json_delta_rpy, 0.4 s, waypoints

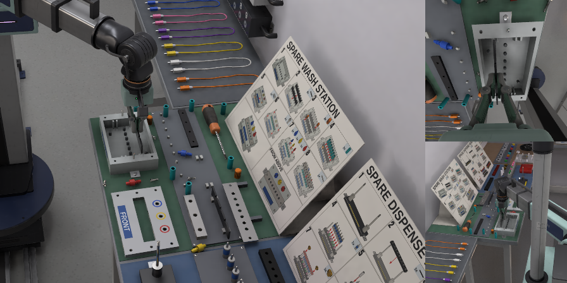R 527 435 68, 0 0 -100, 1 -100 0, 3. Base. Camera 1760 216 1137, -71 25 -66, 25 96 9

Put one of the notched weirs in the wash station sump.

{"arm": {"position": {"x": 0.1, "y": -0.9, "z": -9.2}, "rotation": {"roll": -0.1, "pitch": 0.1, "yaw": 0.4}, "grip": 0.00}, "base": {"forward": 0.5, "left": 0.0, "turn_left": 0.0}}
